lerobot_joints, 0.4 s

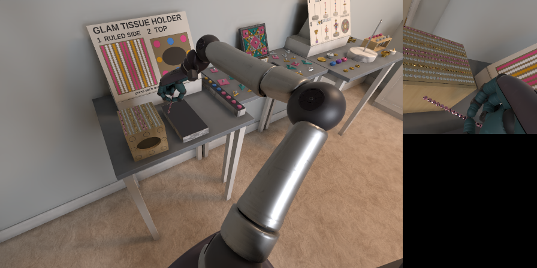R joints 70 47 77 77 -12 62 -55, 576 -122 145, 6 7 -100, 66 75 9, 0, tips 17 37 106, 19 54 108, 6 43 70, -10 41 63, -21 39 57. Torso joints 490. Base. Camera 10 108 579, 59 -38 -71, -54 -84 0
{"j1.pos": 69.7, "j2.pos": 47.5, "j3.pos": 77.2, "j4.pos": 76.7, "j5.pos": -12.2, "j6.pos": 62.4, "j7.pos": -55.5, "grip.pos": 0, "thumb_x.pos": 17.3, "thumb_y.pos": 37.3, "thumb_z.pos": 105.7, "index_x.pos": 19.0, "index_y.pos": 54.2, "index_z.pos": 107.7, "middle_x.pos": 6.1, "middle_y.pos": 43.2, "middle_z.pos": 70.2, "ring_x.pos": -10.2, "ring_y.pos": 40.7, "ring_z.pos": 62.9, "little_x.pos": -21.4, "little_y.pos": 39.2, "little_z.pos": 57.0, "t1.pos": 490.5, "forward.pos": 0.0, "left.pos": 0.0, "turn_left.pos": 0.0}

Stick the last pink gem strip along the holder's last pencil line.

{"j1.pos": 60.9, "j2.pos": 54.0, "j3.pos": 80.4, "j4.pos": 70.5, "j5.pos": -13.2, "j6.pos": 77.4, "j7.pos": -70.2, "grip.pos": 0, "thumb_x.pos": 17.5, "thumb_y.pos": 38.3, "thumb_z.pos": 105.2, "index_x.pos": 19.1, "index_y.pos": 53.1, "index_z.pos": 107.1, "middle_x.pos": 6.0, "middle_y.pos": 43.1, "middle_z.pos": 70.8, "ring_x.pos": -10.3, "ring_y.pos": 40.8, "ring_z.pos": 62.7, "little_x.pos": -20.6, "little_y.pos": 39.1, "little_z.pos": 57.8, "t1.pos": 490.5, "forward.pos": -0.1, "left.pos": -0.1, "turn_left.pos": 0.0}
